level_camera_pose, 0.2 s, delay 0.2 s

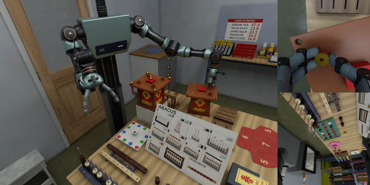R -204 397 576, 28 83 -49, 87 0 50, 126, tips 0 -75 146, 12 74 147, -12 74 147. L 502 598 1024, 0 100 0, -65 0 -76, 15, tips 0 15 145, 12 -16 146, -12 -17 146. Base. Camera 795, -4 52 86, 100 8 0
R449599394528583451587500550126t500500500i500500500m500500500 L625650506500600500435500424015t500500500i500500500m500500500 B500500500

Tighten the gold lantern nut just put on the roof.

L625649507500600500400500505000t500493497i500506498m500506498
